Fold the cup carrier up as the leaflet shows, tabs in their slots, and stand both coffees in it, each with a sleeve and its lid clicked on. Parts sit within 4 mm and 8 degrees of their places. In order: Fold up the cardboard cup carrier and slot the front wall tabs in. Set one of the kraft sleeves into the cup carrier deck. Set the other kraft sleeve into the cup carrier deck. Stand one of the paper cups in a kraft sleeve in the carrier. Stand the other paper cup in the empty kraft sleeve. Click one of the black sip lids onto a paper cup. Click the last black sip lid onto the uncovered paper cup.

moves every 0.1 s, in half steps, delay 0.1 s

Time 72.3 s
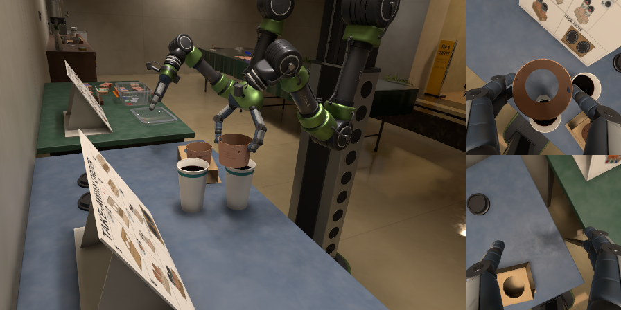C523 R429579554458591496491500600126t500428646i512572646m488571646e520577592 L504571442481590461410500544079t500547645i512452647m488452647e583578493

L453500632502506501500
R502498501 L453500632502506501500
L453500634502506501500
L453500632500506502500
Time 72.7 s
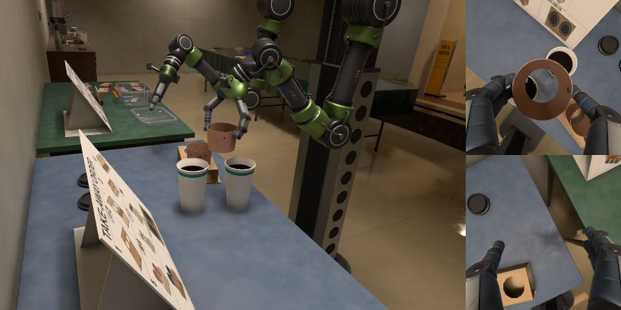C523 R429579554458591496491500600126t500428646i512572646m488571646e520577592 L495572465480590462412500547079t500547645i512452647m488452647e583579497

L453498632
L453498632500506500500
L453500632502506500500
L453500632502506500500
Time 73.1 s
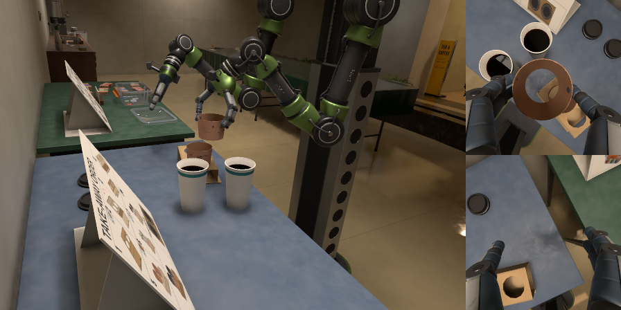C523 R429579554458591496491500600126t500428646i512572646m488571646e520577592 L487572487479590462413501549079t500547645i512452647m488452647e579578501

L454500629502506501500
L458500620500506502500
L463504606500508502500
L469512588
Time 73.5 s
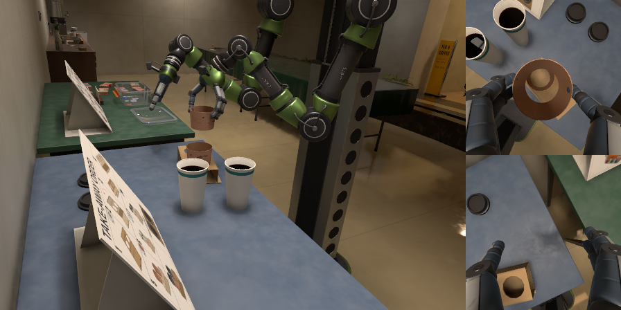C523 R429579554458591496491500600126t500428646i512572646m488571646e520577592 L478572509478590463415501552079t500547645i512452647m488452647e571576507

L475522572
L480536559
L485548547
L490558535
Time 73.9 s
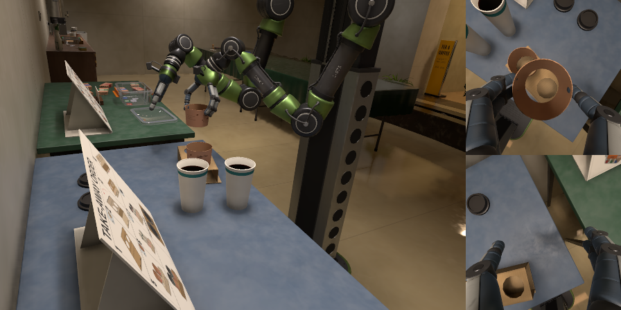C523 R429579554458591496491500600126t500428646i512572646m488571646e520577592 L473575523477590463416500554079t500547645i512452647m488452647e568575511

L494566524
L497570513
L500572506
L502568501
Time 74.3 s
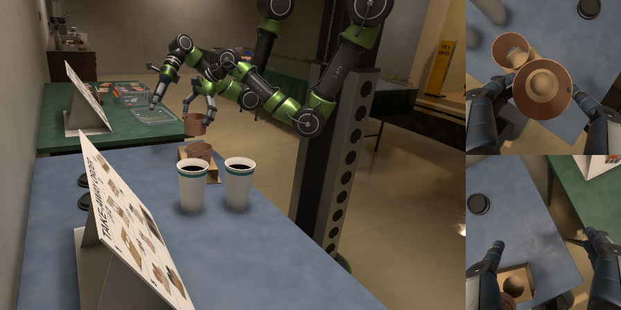C523 R429579554458591496491500600126t500428646i512572646m488571646e520577592 L471586528477590464416500554079t500547645i512452647m488452647e570575511

L502558500
L502540500
hold
hold
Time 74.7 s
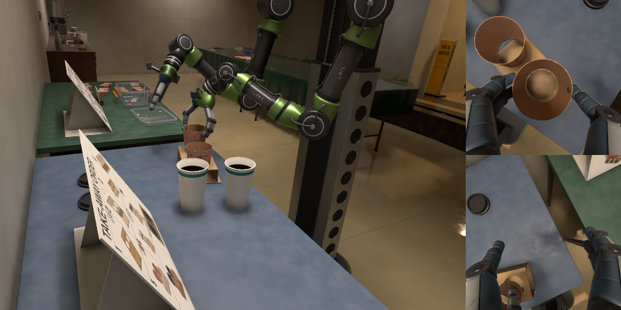C523 R429579554458591496491500600126t500428646i512572646m488571646e520577592 L471597528477590464416500554079t500547645i512452647m488452647e574577510

hold
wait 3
R503498497 L503498497
hold
hold
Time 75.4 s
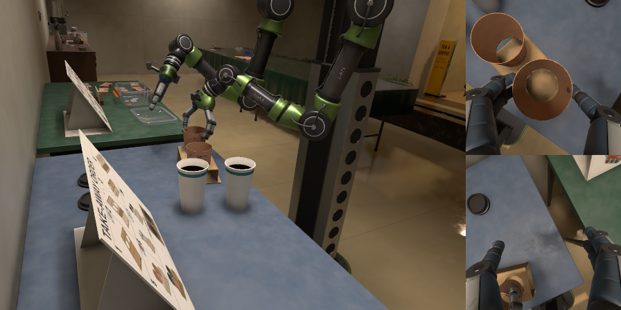C523 R429579554458591496491500600126t500428646i512572646m488571646e520577592 L471598528477590464416500554079t500547645i512452647m488452647e575577510

hold
L503510497
L501522496
L501528496
L501526498
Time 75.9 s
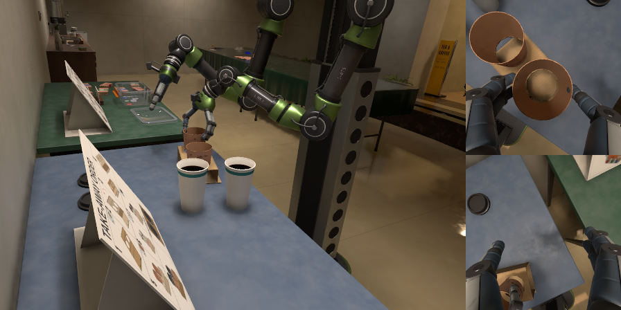C523 R429579554458591496491500600126t500428646i512572646m488571646e520577592 L471599528477590464416500554079t500547645i512452647m488452647e575577509

L503518497
Lt500488500i500510500m500511500
L502502500t500496500i500503500m500504500
Lt500501500i500499500m500499500
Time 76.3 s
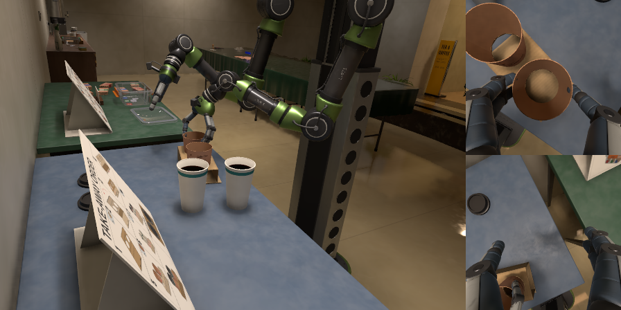C523 R429579554458591496491500600126t500428646i512572646m488571646e520577592 L471603527477590464416500554079t500547645i512452647m488452647e576577509

Lt500502500i500498500m500498500
Lt500503500i500497500m500497500
Lt500504500i500496500m500496500
Lt500510500i500490500m500491500
Lt500508500i500493500m500494500
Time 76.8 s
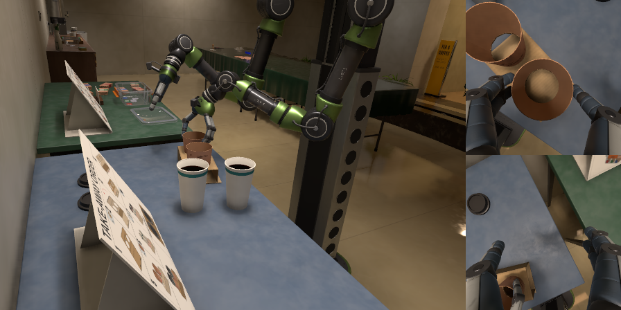C523 R429579554458591496491500600126t500428646i512572646m488571646e520577592 L471603527477590464416500555088t500552645i512447647m488447647e576577509

Li500496500
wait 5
L504494499
L503472497
L506444492t500504500i500496500m500496500
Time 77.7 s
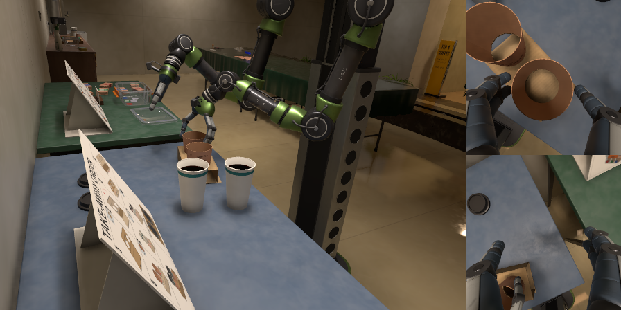C523 R429579554458591496491500600126t500428646i512572646m488571646e520577592 L471603527477590464416500554100t500559645i512442647m488442647e576577509

L521426468502502500500t500505500i500495500m500495500
L538424439501504498500
L555440410503506497500
L567458390503508497500
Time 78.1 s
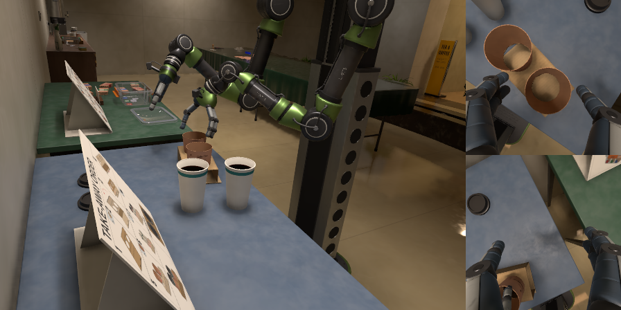C523 R429579554458591496491501600126t500428646i512572646m488571646e520577592 L473592523476591465417500555108t500563645i512438647m488438647e576577508

L571472383503510497500
L573476380503510497500
L573478380503508497500
L573478380501508496500
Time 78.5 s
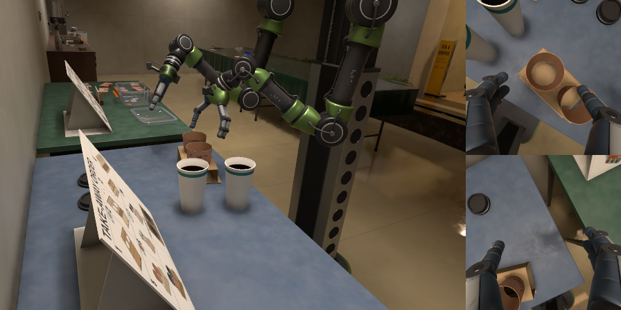C523 R429579554458591496491500600126t500428646i512572646m488571646e520577592 L485586504476592469420500560109t500564645i512437647m488438647e586579503

L573480380501508496500
L571480381501508496500
L573480380503508497500
L571480383503508497500
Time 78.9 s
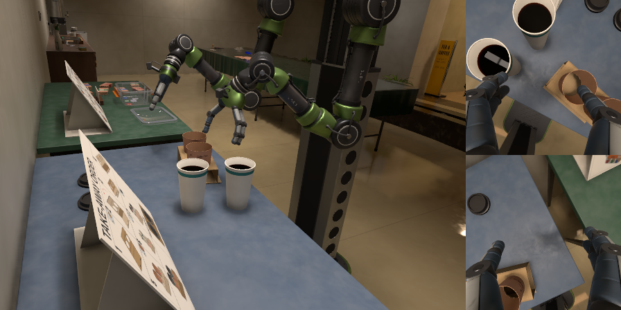C523 R429579554458591496491500600126t500428646i512572646m488571646e520577592 L497583483476593471423500564109t500564645i512437647m488438647e594580501

L566484393503508497500
L555494408501508496500
L541514434
L527532458
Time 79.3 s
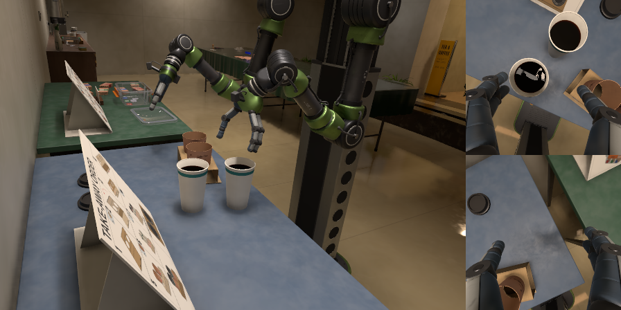C523 R429579554458591496491500600126t500428646i512572646m488571646e520577592 L508580465476594475427499568109t500564645i512437647m488438647e595580501

L515530480
hold
L503506497500500500500
hold
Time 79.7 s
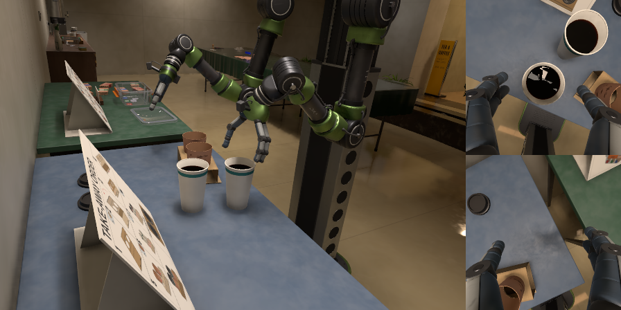C523 R429579554458591496491500600126t500428646i512572646m488571646e520577592 L511585459477594475427500569109t500564645i512437647m488438647e597580502

hold
hold
L500514502
L499530502
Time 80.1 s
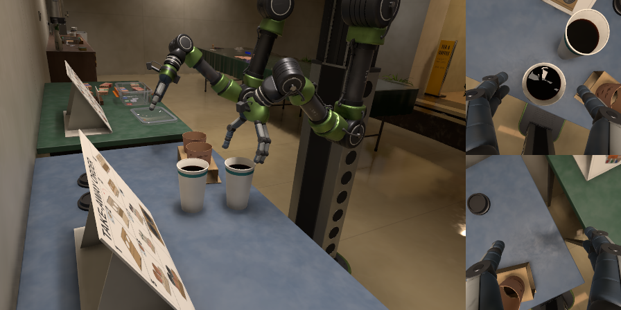C523 R429579554458591496491500600126t500428646i512572646m488571646e520577592 L511585459477594475427500569109t500564645i512437647m488438647e597580502

L499542502
L499544502t500496500i500503500m500504500
L500540500t500488500i500511500m500512500
L502532500t500488500i500511500m500512500
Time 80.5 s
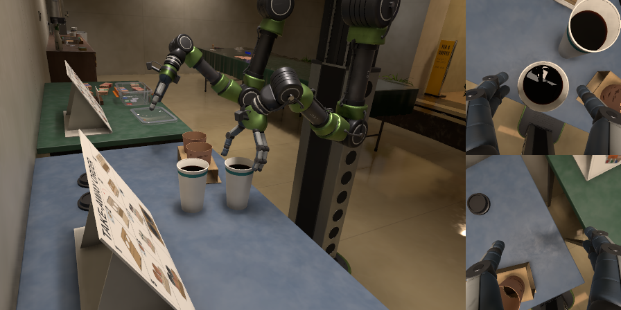C523 R429579554458591496491500600126t500428646i512572646m488571646e520577592 L510592459477594475427500569106t500562645i512438647m488439647e599579504

L502520501t500488500i500511500m500512500
Lt500488500i500511500m500512500
Lt500488500i500511500m500512500
L502500500t500501500i500511500m500501500
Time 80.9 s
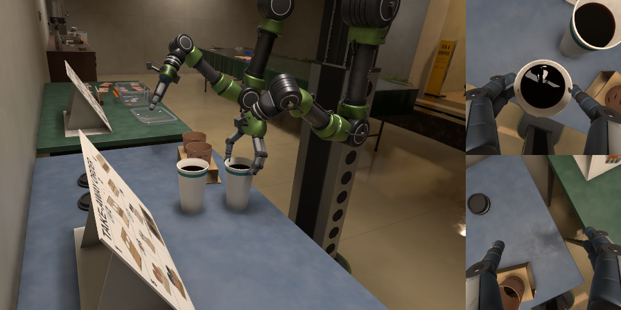C523 R429579554458591496491500600126t500428646i512572646m488571646e520577592 L510596459477594475427500569079t500548645i512452647m488453647e601579505

Lt500495500i500501500m500504500
Lt500488500i500505500m500509500
Lt500481499i500508500m500512500
L502496501t500483499
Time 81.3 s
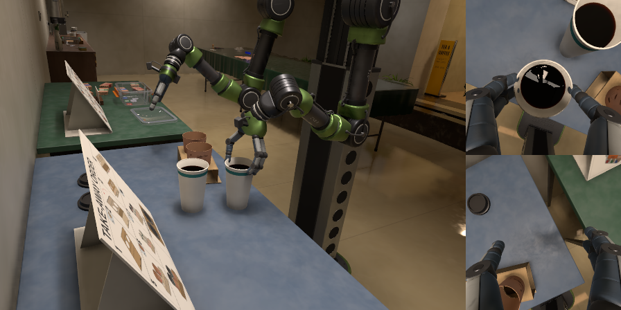C523 R429579554458591496491500600126t500428646i512572646m488571646e520577592 L511596459477594475427500569077t500548645i512454647m488454647e601579505

L502472501t500483498i500511499m500514499
L502442500
L500408500m500515499
L501384504
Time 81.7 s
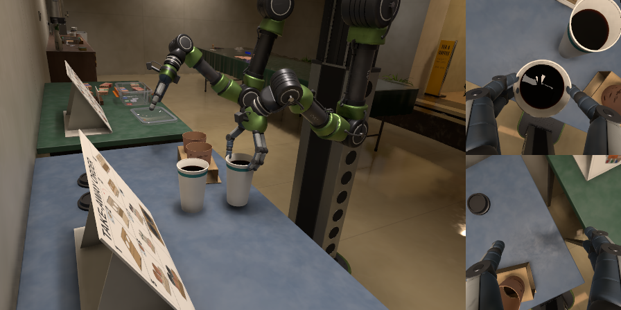C523 R429579554458591496491500600126t500428646i512572646m488571646e520577592 L511590459477594475427500569075t500546645i512454647m488453647e600579504

L497374511
L489376523
L475392548500498500500
L462414571500496500500
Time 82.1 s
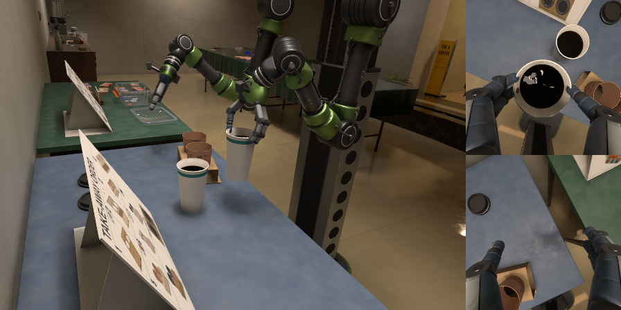C523 R429579554458591496491500600126t500428646i512572646m488571646e520577592 L509570461476594475427500569075t500546645i512454647m488453647e589579497

L449444593500492500500
L442468605500490500500
R502498501 L439484610500490500500
L437492611500490502500
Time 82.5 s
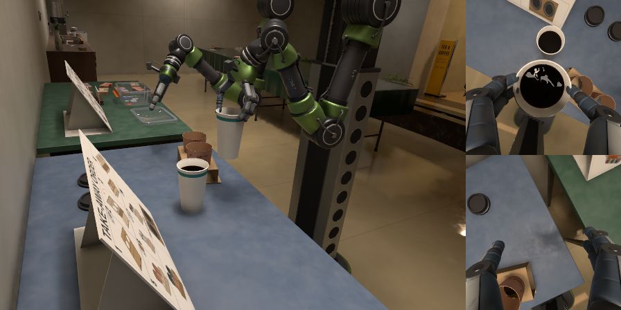C523 R429579554458591496491500600126t500428646i512572646m488571646e520577592 L500562477478594473424501565075t500546645i512454647m488453647e577577495

L439496610502492501500
L439496610502492501500
L439496610500492502500
L437496611500492502500
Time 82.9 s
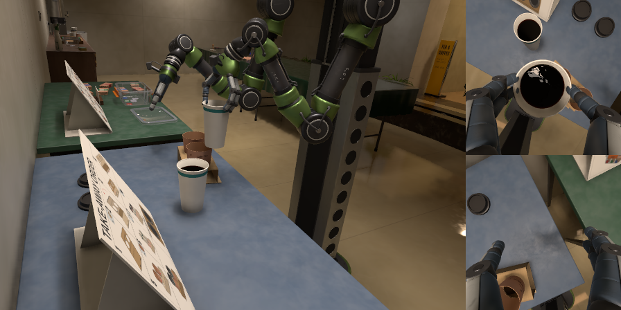C523 R429579554458591496491500600126t500428646i512572646m488571646e520577592 L489561495480594473421501561075t500546645i512454647m488453647e570576500

L437496611500492502500
L439496610500492502500
L444496603500492502500
L449498593500492502500
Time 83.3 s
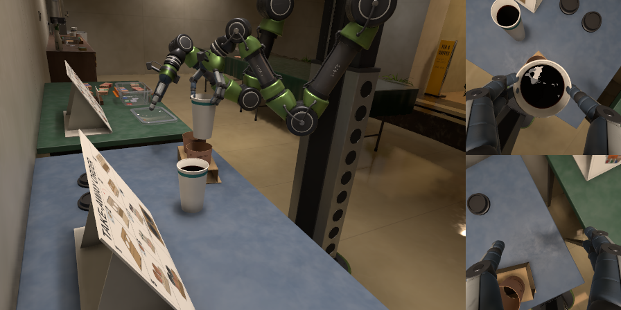C523 R429579554458591496491500600126t500428646i512572646m488571646e520577592 L478561514481594471418501557075t500546645i512454647m488453647e561573508

L461504574
L473510554
L486510533
hold
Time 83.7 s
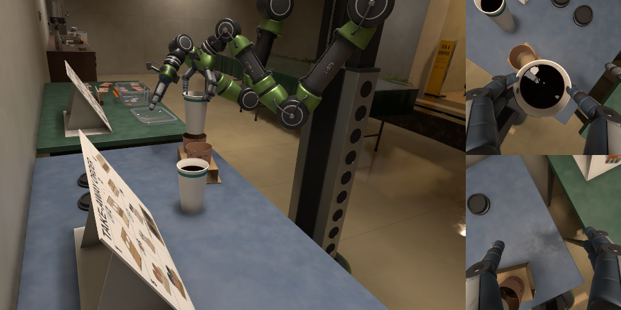C523 R429579554458591496491500600126t500428646i512572646m488571646e520577592 L471563526482594471416501554075t500546645i512454647m488453647e556570514

hold
L502496501
hold
hold
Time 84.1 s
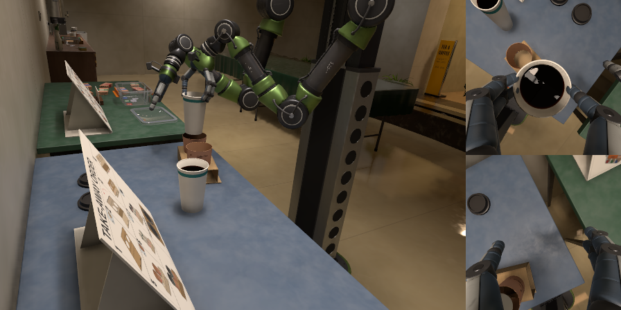C523 R429579554458591496491500600126t500428646i512572646m488571646e520577592 L470564527481594471416500554075t500546645i512454647m488453647e556570515

L504518499500500498500
L504540499
L506564499
L506576499
